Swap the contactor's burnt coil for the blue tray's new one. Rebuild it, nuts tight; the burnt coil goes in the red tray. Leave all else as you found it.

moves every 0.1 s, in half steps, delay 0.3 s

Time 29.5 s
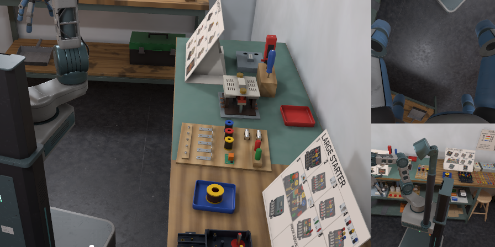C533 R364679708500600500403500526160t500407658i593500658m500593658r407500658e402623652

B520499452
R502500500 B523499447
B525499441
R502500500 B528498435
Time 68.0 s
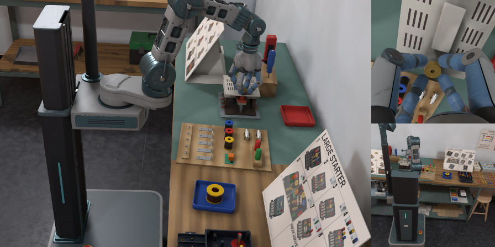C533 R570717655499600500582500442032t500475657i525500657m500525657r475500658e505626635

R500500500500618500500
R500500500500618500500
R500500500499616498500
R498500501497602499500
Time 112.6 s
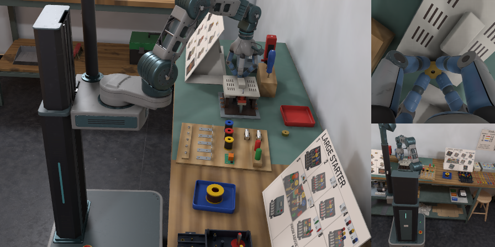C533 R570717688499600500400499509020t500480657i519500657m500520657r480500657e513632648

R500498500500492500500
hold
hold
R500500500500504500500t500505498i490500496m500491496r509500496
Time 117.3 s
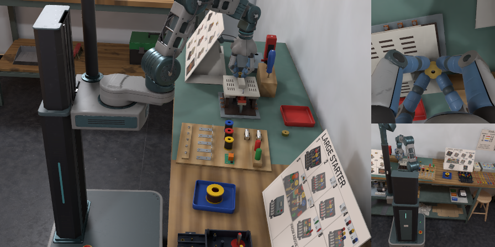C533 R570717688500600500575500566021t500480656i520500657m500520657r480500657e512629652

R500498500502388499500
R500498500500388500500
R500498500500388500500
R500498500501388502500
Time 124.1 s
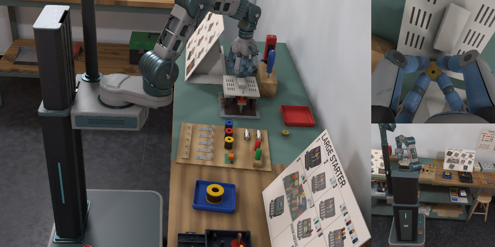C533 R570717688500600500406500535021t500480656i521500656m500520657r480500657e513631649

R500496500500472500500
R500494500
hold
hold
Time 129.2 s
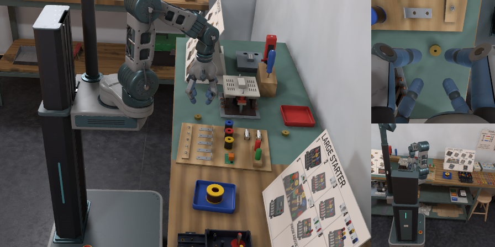C533 R529720645501600500434500575056t500463657i538500657m500537657r463500657e473623612

R606498571
R601502567500496500500e593530560
R591502560501496497500
R572502546
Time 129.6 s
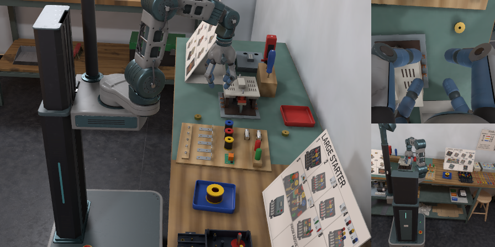C533 R547711657499600500432499573056t500463657i538500657m500537657r463500657e488624622

R551502536501498497500
R531502520
R513502508
hold
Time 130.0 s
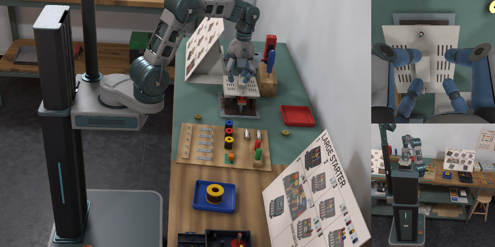C533 R566711668499600500430500571056t500463657i538500657m500537657r463500657e505630634

hold
hold
R499512498
R498522497500502500500
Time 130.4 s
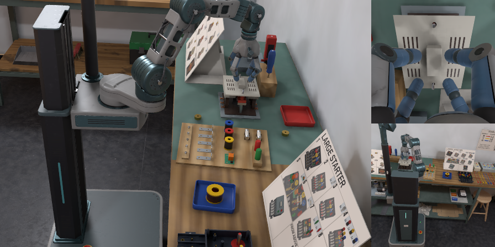C533 R570711671500600500429500571056t500463657i538500657m500537657r463500657e509632637

R499528498
R500528500
R498522501
R500516500
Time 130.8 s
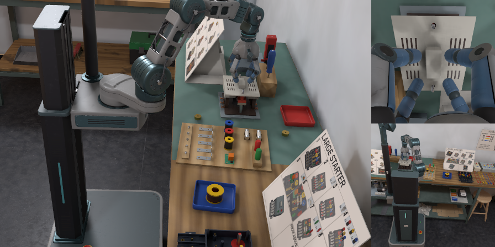C533 R570713671500600500430500571056t500463657i538500657m500537657r463500657e509632636

R500508500
hold
hold
Rt500504500i496500500m500496500r504500500
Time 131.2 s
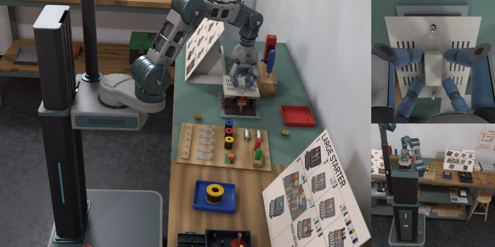C533 R569718671500600500430500571056t500463657i538500657m500537657r463500657e510633637

hold
Ri496500500r504500500
Rt500504500i496500500m500496500r504500500
Ri496500500r504500500
Rt500503500i496500500m500496500r504500500
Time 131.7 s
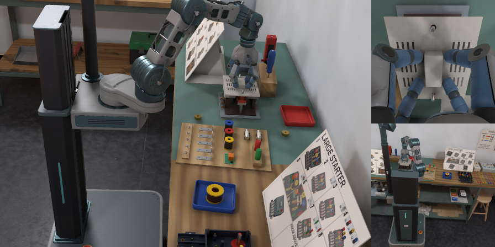C533 R569718671500600500430500571050t500465657i535500657m500535657r465500657e510633637

Rt500499500i499500500m500501500r499500500
Rt500504498i491500497m500492497r508500497
Rt500510496i483500493m500483493r517500493
Rt500514494i477500490m500477490r523500490
R500498500t500513495m500480491r521500491
R500490500i480500491
R500478500
R500460500
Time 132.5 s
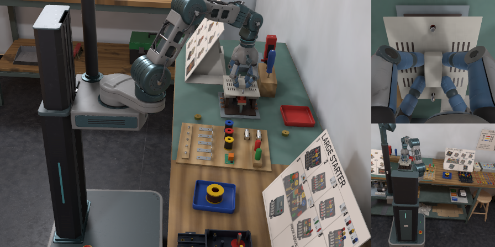C533 R569719671500600500430500571040t500471656i529500657m500529656r471500657e510633637

R500446500
R497436499
R491436501
R462444504
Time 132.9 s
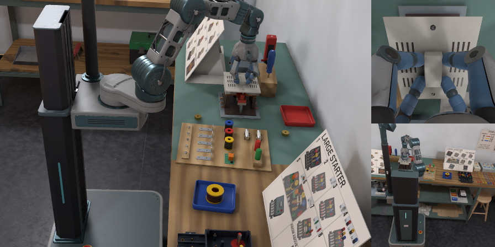C533 R570713671500600500430500571040t500471656i529500657m500530656r471500657e509632636

R425458507
R393482509
R379506509
R377532511
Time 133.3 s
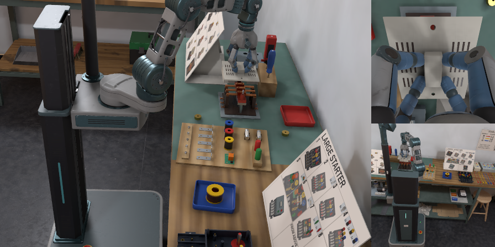C533 R564701672500600500430500571040t500471656i529500657m500530656r471500657e504629635

R384554510
R404580507
R424598505
R452606504
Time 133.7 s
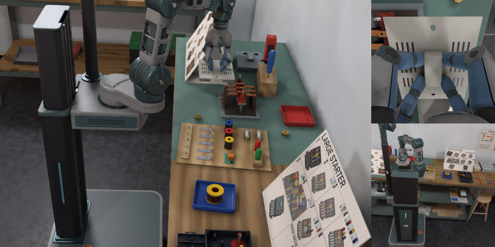C533 R540704674501600500430501572040t500471656i529500657m500530656r471500657e489624627

R472600502
R487578502
R494556499e515514522
R499534498
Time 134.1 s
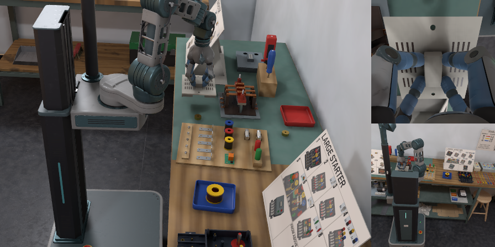C533 R526725675500600500430500572040t500471656i529500657m500530656r471500657e485624626

R499520498
R501510502
hold
hold
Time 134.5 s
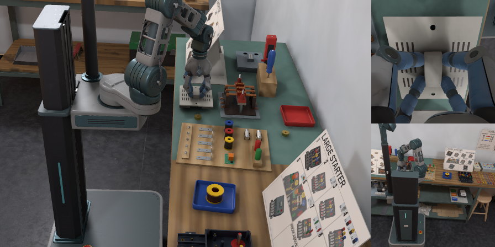C533 R525735675500600500430500571040t500471656i529500657m500530656r471500657e489626631

hold
hold
Rt500506498i489500496m500490496r511500496
Rt500501500i501500500m500501500r501500500
Rt500498500i502500500m500502500r498500500
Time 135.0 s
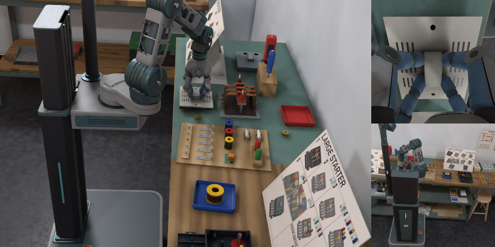C533 R525736675500600500430500571041t500470656i530500657m500530656r470500657e489626632

Rt500496500i504500500m500504500r496500500
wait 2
Ri502500500r498500500
Rt500498500i503500500m500502500r497500500
R500492500t500497501m500502501
R500474500m500502501r498500500
R509452499500506500500m500502501
R525432498500516500500i501500500r499500500
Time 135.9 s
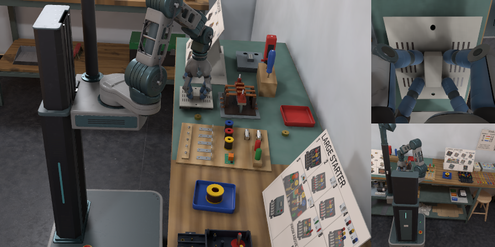C533 R525736675500600500430500571051t500465656i536500657m500535656r465500657e489626632

R555428496500530500500t500499500
R592436493500542500500
R617448491498550501500
R629460491498554501500
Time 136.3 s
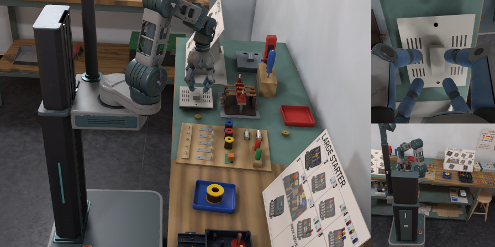C533 R528725675500600500436500577054t500463657i537500657m500537657r463500657e487625628

R623470489500552500500
R611478490500544500500
R588482491499532498500
R564488495499520498500
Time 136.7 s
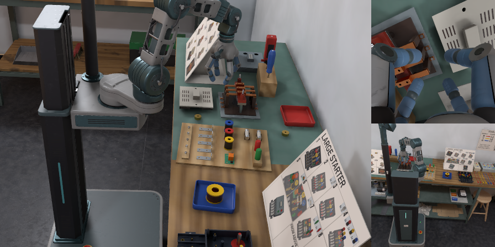C533 R552715673499600500467500594055t500462657i537500657m500537658r463500657e496626631

R537492497501510497500
R516496499501504497500
hold
hold
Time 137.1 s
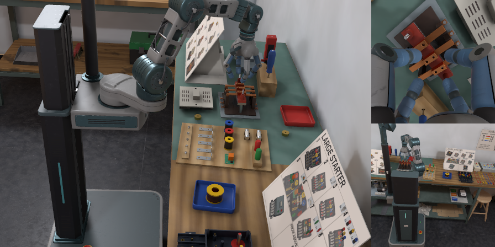C533 R569711671499600500487500599055t500462657i537500657m500537658r463500657e508630636

hold
Ri501500501m500501500r499500501
Rt500492503i513500504m500509503r486500504
Rt500474505i543500503m500527505r457500503
Rt500456502i562500495m500544502r438500495
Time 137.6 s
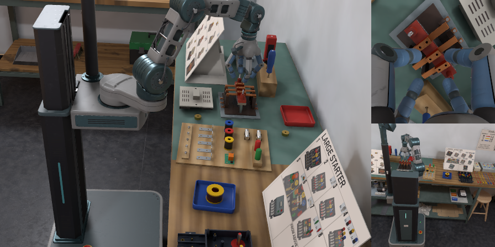C533 R570711671500600500488500599055t500462657i537500657m500537658r463500657e508631637

Rt500457498i563500483m500546497r437500484
Rt500471495i542500482m500532495r457500482
Rr479500488
Ri511500492r486500489
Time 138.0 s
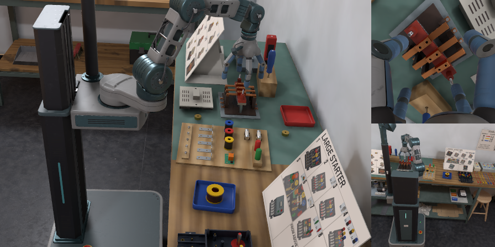C533 R570711671500600500488500599124t500427662i586500660m500570662r414500660e508631637

Ri507500495r490500492
R500504500i506500496
R500518500i505500496
R498534501500502500500
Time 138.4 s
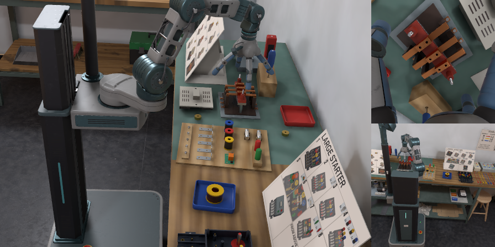C533 R570711671500600500488500599160t500407657i617500643m500593658r381500642e508631637

R498546501i502500498
R500554500
R500556500
R500550500500500500500
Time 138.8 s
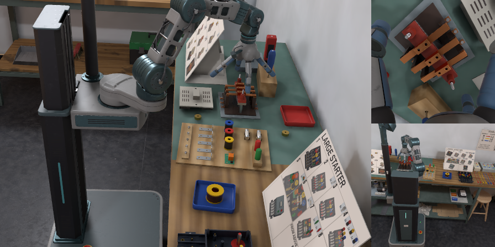C533 R570716671500600500489500599160t500407657i624500639m500593658r376500638e509631637

R500536500e508514502
R500522500
R500510500
hold
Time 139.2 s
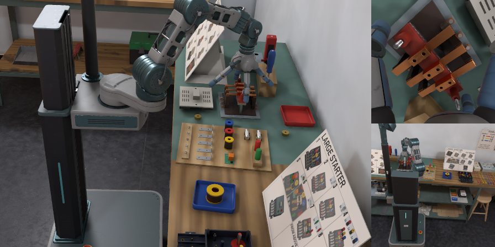C533 R570727671500600500489500599160t500407657i624500638m500593658r376500638e512633638

hold
R499500498
hold
R500500500t500512500m500489500
hold
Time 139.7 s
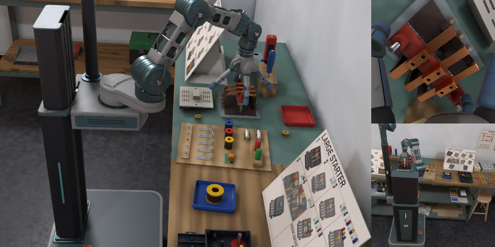C533 R570729671500600500489500599160t500407657i624500638m500593658r376500638e513635639

Rt500511500m500489500
Rt500502502m500497502
Rt500508503i497500502m500485505r503500503
Rt500515504i494500505m500475506r507500506
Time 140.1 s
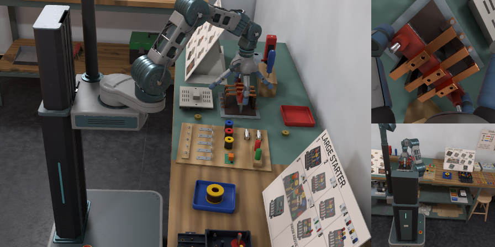C533 R570729671500600500489500599154t500414657i624500638m500587658r376500638e513635638

R500494500t500517503i493500506m500472505r507500506
R500486500t500518503i493500505m500472504r507500506
R500468500i493500505r507500505
R500450500i493500505r507500505
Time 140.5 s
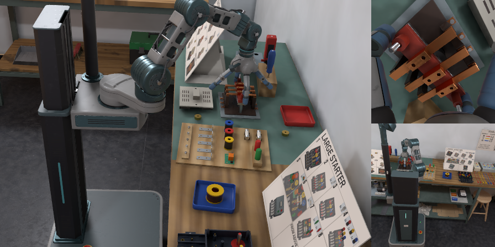C533 R570729671500600500489500599153t500415658i621500640m500587658r378500640e513635639

R500436500i493500505r507500505
R500432500i493500505r507500505
R482436502i493500504r507500504
R450444505i493500504r504500502
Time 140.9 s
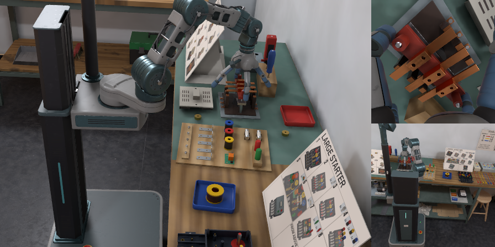C533 R570723671500600500489500599152t500415658i613500647m500586658r387500647e511633638

R413464508i493500504r502500501
R385492508i493500503r504500502
R371520509
R370536511
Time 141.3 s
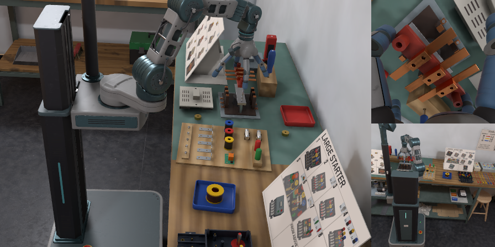C533 R565710672500600500489500599152t500416658i604500652m500586658r395500652e505629635

R383548509i499500501r504500502
R404558507
R433560504
R465552502
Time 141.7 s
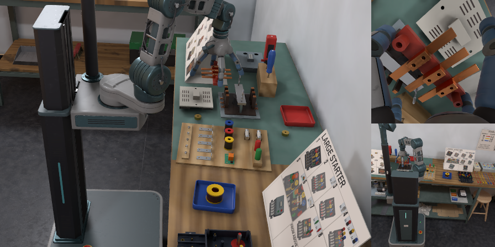C533 R540713674501600500489500599152t500416658i598500655m500586658r398500654e489624628

R488534501
R498514501
R500502500
hold
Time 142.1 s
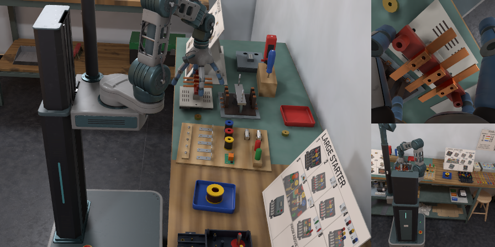C533 R525725675500600500489500599152t500416658i597500656m500587658r401500655e486624627

hold
R501510497
R499522496
R499524496
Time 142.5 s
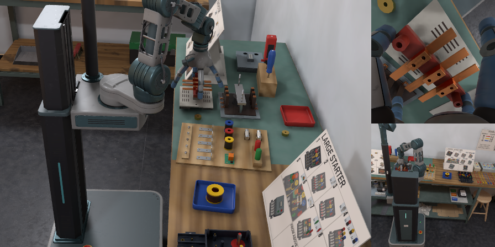C533 R525727675500600500489500599152t500416658i597500656m500587658r401500655e486624628

R499516498
hold
R500500500
hold
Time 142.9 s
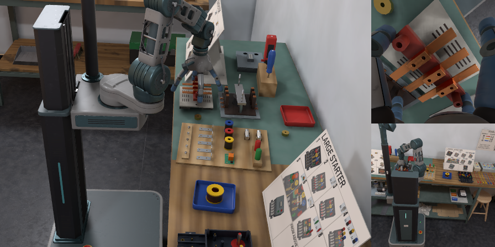C533 R525732675500600500489500599152t500416658i597500656m500587658r401500655e488624629

hold
R500500500t500508502m500486503r501500500
Rt500501500m500501500r501500500
Rt500498500m500502500r499500500
Rt500496500m500504500r499500500
Rt500493500i508500496m500503500r492500496
Rt500493500i515500491m500503500r486500492
Rt500496500i515500491r485500491
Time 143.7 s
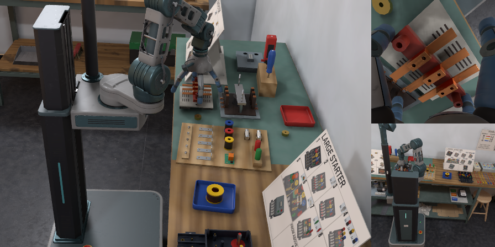C533 R525732675500600501489499599157t500413657i597500656m500589658r401500655e488625630

Ri514500490m500501500r488500491
R501494502i513500491r488500491
R503484501i510500492r487500490
R504468502i507500494r485500488
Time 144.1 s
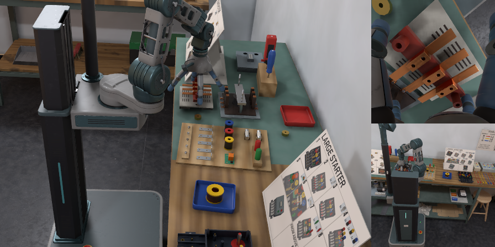C533 R525732675499600500489500599160t500406657i611500648m500593658r392500651e488625630

R506450501r484500487
R503446501r488500489
R500452500r495500496
R500468500r499500499
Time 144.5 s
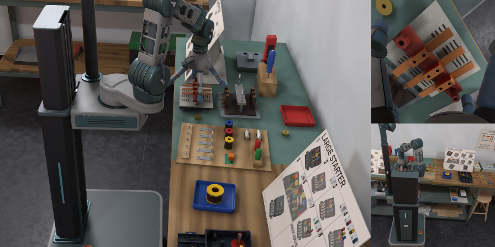C533 R525728675499600500489499599160t500406658i623500639m500593657r382500644e487624628

hold
R500498500r501500501
hold
hold
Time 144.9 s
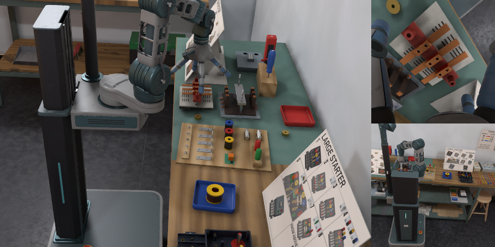C533 R525719675500600501489499599160t500406658i624500638m500593657r375500637e484623624

Ri499500501r502500502
Ri492500507r509500507
Ri481500514r519500514
Ri474500516r526500516
Ri477500513r522500513
Rr514500507
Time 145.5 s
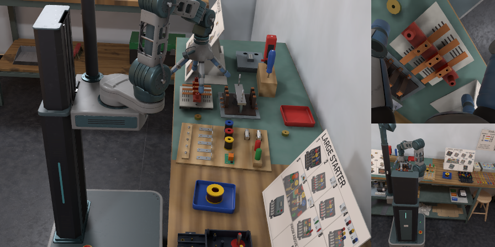C533 R525719675500600500489500599160t500406658i622500640m500593657r378500640e484623624

hold
Ri498500501
hold
R504492499500498500500t500512500i488500500m500488500r512500500
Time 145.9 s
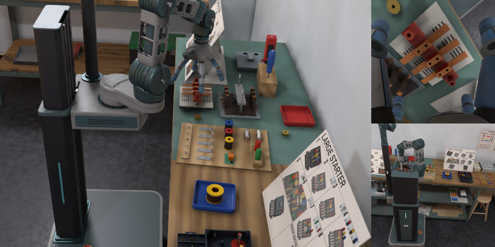C533 R525719675500600500489500599160t500406658i596500657m500593657r404500657e484623624

R509476499500494500500r512500500
R523468499500488500500t500511499i490500499m500489499r511500499
R539470498500482500500t500510499i490500499m500490499r511500499
R554476498498476501500t500512500i489500500m500489500r512500500
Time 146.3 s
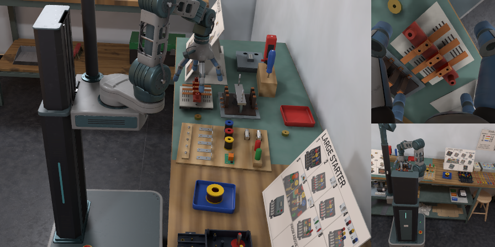C533 R526718675500600500488500599154t500413658i588500658m500587658r412500658e484623624

R560484496498474501500t500512500i489500500m500488500r513500500
R562490495499474498500t500512500i488500500m500488500r513500500
R562496495501472497500t500512500i489500500m500488500r512500500
R563498496502472499500t500512500i489500500m500488500r512500500
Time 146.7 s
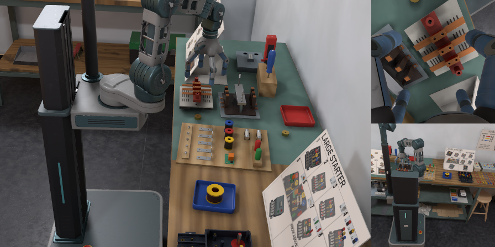C533 R534712674499600500473500596127t500428657i574500658m500574657r427500657e486623626

R563500496500472500500t500512500i489500500m500488500r512500500e538516518
R563500496499472498500t500512500i488500500m500488500r512500500
R562500495501472497500t500512500i488500500m500488500r512500500
R561500498502474499500t500510500i488500500m500488500r512500500
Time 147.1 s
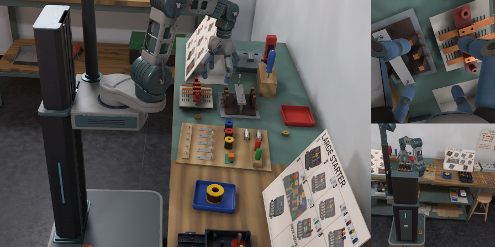C533 R548711673499600500454499589097t500443657i561500658m500559658r441500657e493625630

R563500496500476500500t500505500i488500500m500495500r505500500
R557500495499480498500t500503500i494500500m500495500r505500500
R548500496501484497500t500501500i499500500m500499500r501500500
R534500497501490497500t500505499i494500498m500492498r508500498
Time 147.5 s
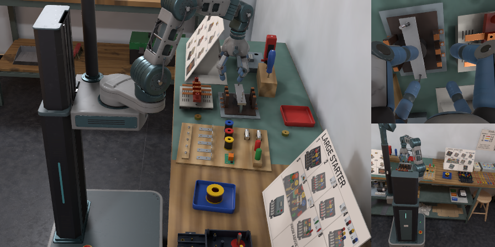C533 R561711672499600500437499578069t500457657i547500658m500545658r455500658e501628634

R516500499t500501500i498500500m500499500r501500500
Rt500506499i490500498m500491498r509500498
Rt500498501i500500501m500500501r499500501
hold
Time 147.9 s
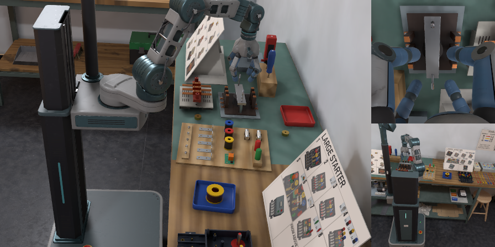C533 R570711671500600500430500571060t500461657i541500657m500540657r460500657e508631637

R501502497i504500501m500503501
R499514498t500499500
R499528498
R500542500
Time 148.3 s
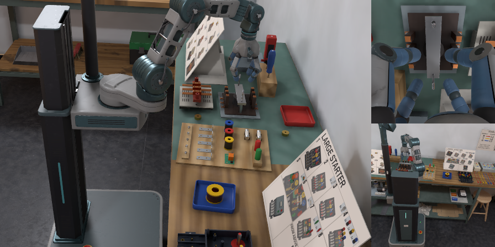C533 R570711671500600500430500571060t500460658i539500658m500539657r461500657e508631637

R500550500
R499554498
R500552500
R500548500
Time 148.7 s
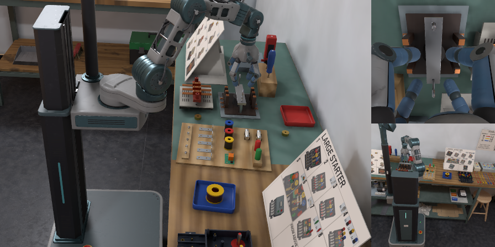C533 R570718671500600500430500571061t500460658i541500658m500540658r460500658e509632637

R500540500
R499528498
R499518498
hold
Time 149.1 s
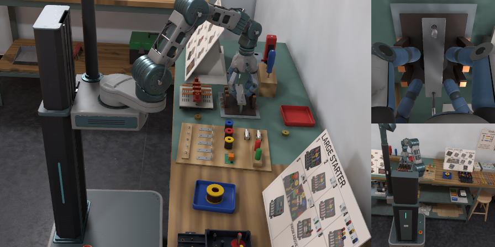C533 R570728671500600500430500571061t500460658i541500658m500540658r460500658e512634639

R500504500
hold
hold
hold
